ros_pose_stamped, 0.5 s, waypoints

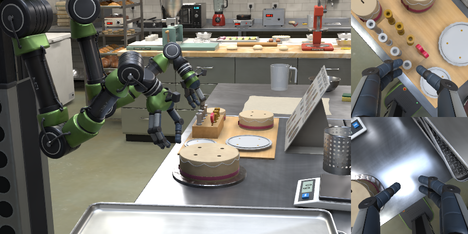R 520 -271 202, 30 -17 -94, -50 -87 0, 37, tips 0 -27 145, 12 27 146, -12 27 146. L 484 395 143, 23 27 -93, 68 -73 -4, 27, tips 0 23 145, 12 -22 146, -12 -22 146. Base. Camera 849 -1681 656, -21 94 -26, 98 21 -2
right_pose: {position: {x: 0.5201, y: -0.2705, z: 0.2019}, orientation: {x: 0.951, y: -0.254, z: 0.168, w: 0.046}}
right_gripper: {position: 0.0366}
right_thumb: {thumb_x: 0.0000, thumb_y: -0.0271, thumb_z: 0.1453}
right_index: {index_x: 0.0115, index_y: 0.0266, index_z: 0.1464}
right_middle: {middle_x: -0.0115, middle_y: 0.0266, middle_z: 0.1464}
left_pose: {position: {x: 0.4837, y: 0.3952, z: 0.1429}, orientation: {x: -0.916, y: -0.359, z: -0.160, w: 0.085}}
left_gripper: {position: 0.0274}
left_thumb: {thumb_x: 0.0000, thumb_y: 0.0227, thumb_z: 0.1453}
left_index: {index_x: 0.0115, index_y: -0.0218, index_z: 0.1465}
left_middle: {middle_x: -0.0115, middle_y: -0.0218, middle_z: 0.1465}
base: {forward: 0.0000, left: 0.0000, turn_left: 0.000}

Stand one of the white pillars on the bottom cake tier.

right_pose: {position: {x: 0.5202, y: -0.2705, z: 0.2019}, orientation: {x: 0.951, y: -0.254, z: 0.168, w: 0.046}}
right_thumb: {thumb_x: 0.0000, thumb_y: -0.0274, thumb_z: 0.1454}
right_index: {index_x: 0.0115, index_y: 0.0261, index_z: 0.1470}
right_middle: {middle_x: -0.0115, middle_y: 0.0261, middle_z: 0.1470}
left_pose: {position: {x: 0.4823, y: 0.4004, z: 0.0865}, orientation: {x: -0.915, y: -0.359, z: -0.160, w: 0.085}}
left_gripper: {position: 0.0278}
left_thumb: {thumb_x: 0.0000, thumb_y: 0.0230, thumb_z: 0.1454}
left_index: {index_x: 0.0115, index_y: -0.0222, index_z: 0.1466}
left_middle: {middle_x: -0.0115, middle_y: -0.0222, middle_z: 0.1466}
base: {forward: 0.0000, left: 0.0001, turn_left: 0.000}
